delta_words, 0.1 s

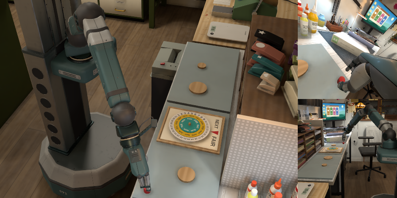R -2 938 648, 23 97 0, 12 -3 -99, 24, tips 15 20 124, 15 74 125, 6 43 75. Camera 1002, 0 67 74, 100 0 0

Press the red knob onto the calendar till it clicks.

R left 3 down 2 near 2 tipaway 1 tipleft 1 open 1t500500500i500500500m500500500
